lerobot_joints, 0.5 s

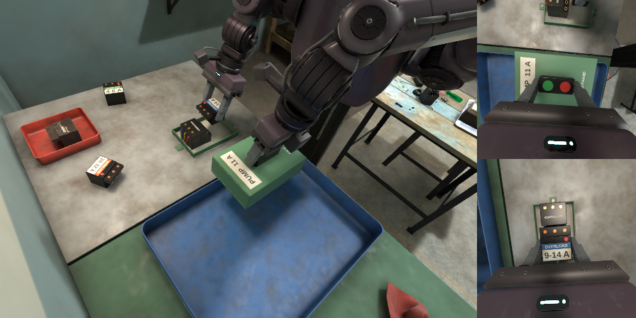R joints -32 137 41 142 -61 4 10, 380 -204 888, 30 -7 -95, -23 -97 0, 54. L joints 139 15 -131 99 -40 47 78, 480 14 971, -6 -24 -97, -97 24 0, 68. Torso joints 608. Base. Camera 830 138 1371, -57 -29 -77, -59 80 13
{"right_j1.pos": -31.9, "right_j2.pos": 136.8, "right_j3.pos": 40.8, "right_j4.pos": 142.5, "right_j5.pos": -60.7, "right_j6.pos": 3.5, "right_j7.pos": 9.9, "right_grip.pos": 49, "left_j1.pos": 139.3, "left_j2.pos": 15.4, "left_j3.pos": -130.7, "left_j4.pos": 98.7, "left_j5.pos": -39.8, "left_j6.pos": 47.4, "left_j7.pos": 77.9, "left_grip.pos": 62, "t1.pos": 608.1, "forward.pos": 0.0, "left.pos": 0.0, "turn_left.pos": 0.0}

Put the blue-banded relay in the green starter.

{"right_j1.pos": -43.8, "right_j2.pos": 136.1, "right_j3.pos": 43.8, "right_j4.pos": 140.9, "right_j5.pos": -62.3, "right_j6.pos": -5.7, "right_j7.pos": 10.2, "right_grip.pos": 40, "left_j1.pos": 139.5, "left_j2.pos": 15.6, "left_j3.pos": -130.6, "left_j4.pos": 98.8, "left_j5.pos": -39.8, "left_j6.pos": 47.4, "left_j7.pos": 77.9, "left_grip.pos": 52, "t1.pos": 608.0, "forward.pos": -0.1, "left.pos": 0.1, "turn_left.pos": 0.0}
